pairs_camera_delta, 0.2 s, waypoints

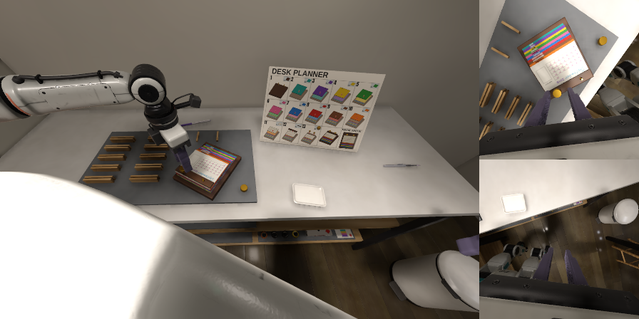R 406 154 274, 0 62 78, 91 32 -25, 30. L -181 11 533, 0 62 79, 64 60 -47, 44. Base. Head 24 52. Camera 1342, 0 -62 -78

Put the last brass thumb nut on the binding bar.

R: position x=+0 y=+0 z=+0 | L: position x=+21 y=-6 z=-10 rotation rx=+0.3 ry=-8.6 rz=-11.6 | base forward=+0 left=+0 turn_left=+0.0
